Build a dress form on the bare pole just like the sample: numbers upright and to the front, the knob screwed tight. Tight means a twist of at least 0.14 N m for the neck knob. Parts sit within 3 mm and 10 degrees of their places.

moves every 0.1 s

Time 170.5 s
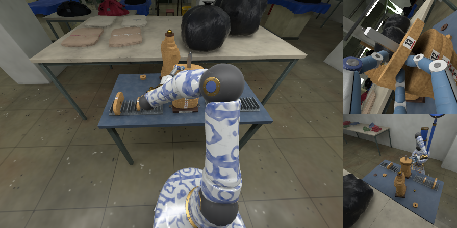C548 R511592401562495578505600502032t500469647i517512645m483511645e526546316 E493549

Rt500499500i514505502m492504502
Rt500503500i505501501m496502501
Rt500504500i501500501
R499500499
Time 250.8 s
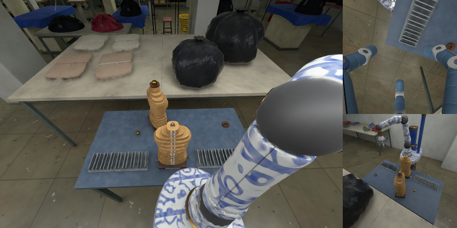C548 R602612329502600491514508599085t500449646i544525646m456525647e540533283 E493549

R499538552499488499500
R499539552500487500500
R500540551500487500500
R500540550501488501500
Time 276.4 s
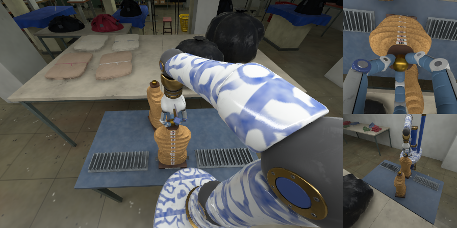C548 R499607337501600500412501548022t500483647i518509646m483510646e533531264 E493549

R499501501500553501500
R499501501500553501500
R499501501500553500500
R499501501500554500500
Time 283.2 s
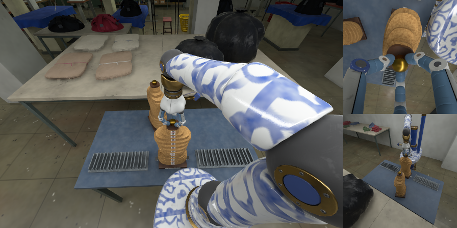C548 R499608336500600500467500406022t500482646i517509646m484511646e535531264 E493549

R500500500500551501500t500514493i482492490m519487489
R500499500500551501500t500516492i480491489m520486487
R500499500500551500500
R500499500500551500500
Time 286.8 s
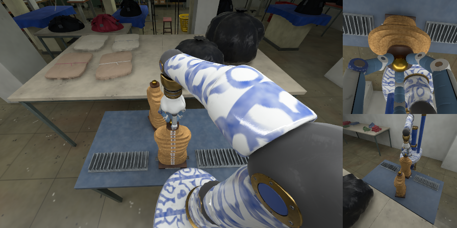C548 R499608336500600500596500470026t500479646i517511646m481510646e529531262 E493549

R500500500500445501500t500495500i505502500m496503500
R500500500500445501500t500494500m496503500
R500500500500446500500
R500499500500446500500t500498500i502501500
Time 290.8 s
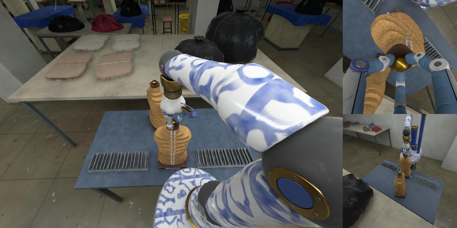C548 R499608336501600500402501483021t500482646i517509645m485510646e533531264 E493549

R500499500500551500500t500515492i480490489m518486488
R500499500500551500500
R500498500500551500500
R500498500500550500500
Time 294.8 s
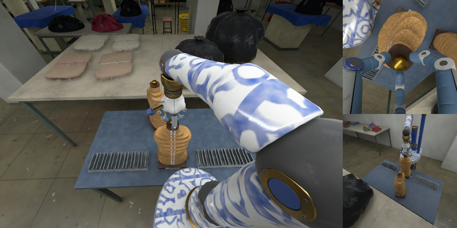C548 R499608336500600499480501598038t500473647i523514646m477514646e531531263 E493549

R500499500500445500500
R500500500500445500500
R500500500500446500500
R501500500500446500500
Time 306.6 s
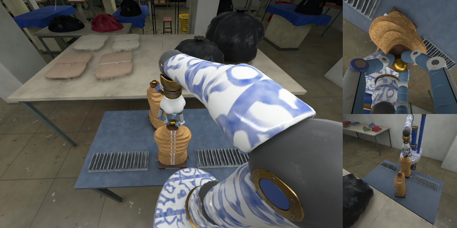C548 R499608337501600499599499511021t500482646i517501644m488515646e530531263 E493549

R501500498i476508491m510472487
R501499497
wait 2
R500499499500500500500
hold
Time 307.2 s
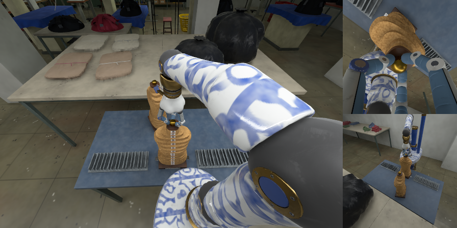C548 R498608337501600499598500521020t500482645i515503644m485514646e529531263 E493549

hold
hold
R500500499
hold
R499499499t501516492i484499492
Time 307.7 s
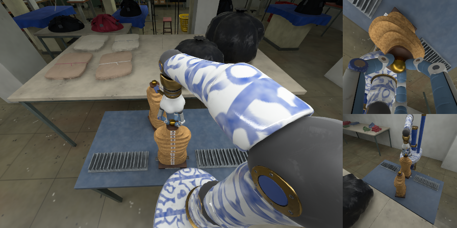C548 R498608337501600499598500521022t500481646i507515644m485513646e529531264 E493549

Ri488493493
Ri495489495
R499500498t500509497i497495498m508487494
R499499497t500501500i499500500m500501500
R499499497t500499500i500501500m499501500
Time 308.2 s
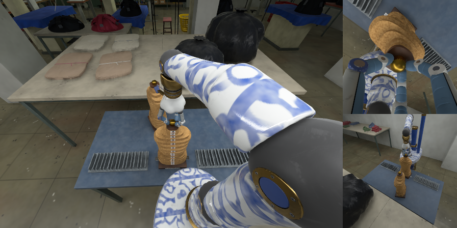C548 R499608337500600499598500521023t500479646i506517644m485514646e529531263 E493549

Rt500499499i500501499m497500500
R500500498t500498499i501500499m497500500
Rt500497500i501500499m497500500
Rt500491501i512503501m492503500
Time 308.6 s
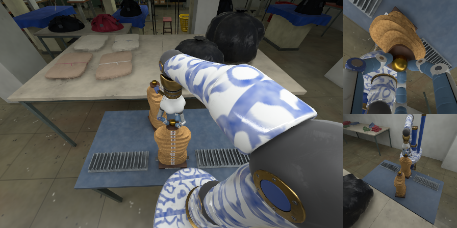C548 R499608337501600499598500521029t500477646i509519644m482515646e530531263 E493549

Rt500486501i521507502m487504500
Rt500487500i524502502m487504500
Ri515499501
Rt500497500i507497501
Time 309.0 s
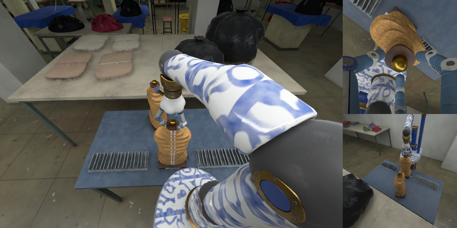C548 R499608336501600499598500521058t500463646i531521646m469518646e530531263 E493549

hold
hold
Ri500499500
R500497500
R500493500
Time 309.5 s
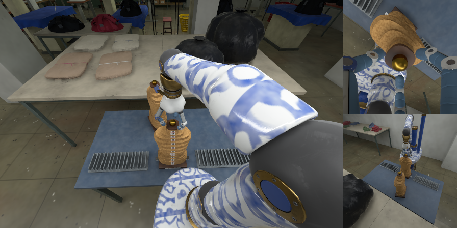C548 R499607337501600499598500521060t500462646i533519647m467519646e530531263 E493549

R500488499
R501482499
R503477496
R505475490
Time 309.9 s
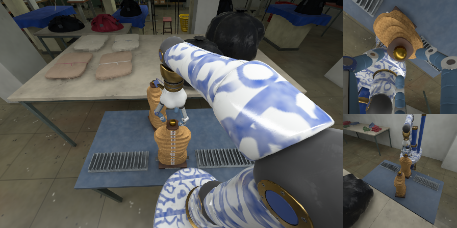C548 R499599335500600499598500521060t500462646i533519647m467519646e530531261 E493549

R508474483
R510473479
R509475480
R507481484
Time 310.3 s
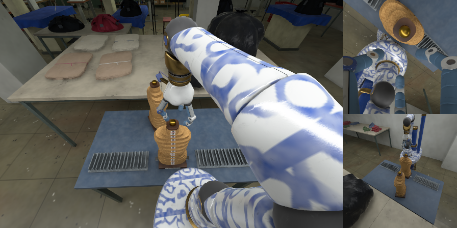C548 R503588327500600500598500521060t500462646i533519647m467519646e531533252 E493549

R505488490
R502495496
hold
hold
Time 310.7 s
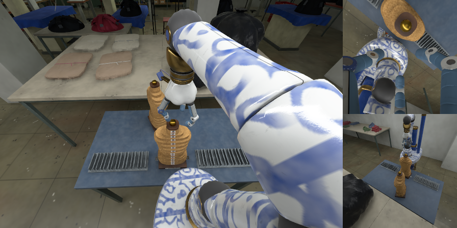C548 R504586325500600499598500521060t500462646i533519647m467519646e531533249 E493549

hold
hold
hold
hold
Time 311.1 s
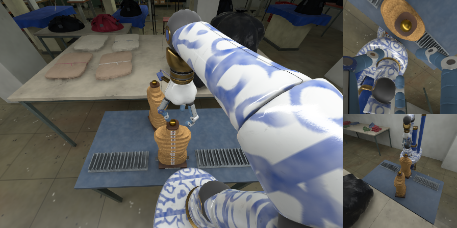C548 R504586325501600499598500521060t500462646i533519647m467519646e531533250 E493549

hold
hold
hold
hold
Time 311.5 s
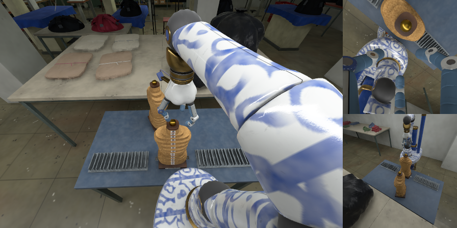C548 R504586325501600499598500521060t500462646i533519647m467519646e531533250 E493549

done
